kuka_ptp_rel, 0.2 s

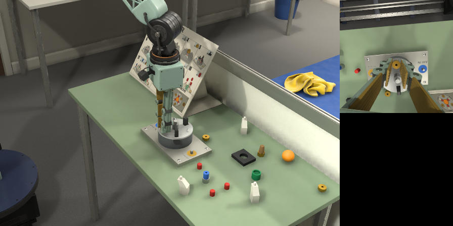R joints -11 56 83 0 42 136, 922 166 857, 0 0 -100, -81 58 0, 24. Torso joints 157. Base. Camera 1599 -835 1693, -46 70 -55, 83 55 1

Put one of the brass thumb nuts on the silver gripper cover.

PTP_REL {A1 0.01, A2 0.02, A3 -0.02, A4 0.05, A5 0.02, A6 17.78}
GRIP(13.4)
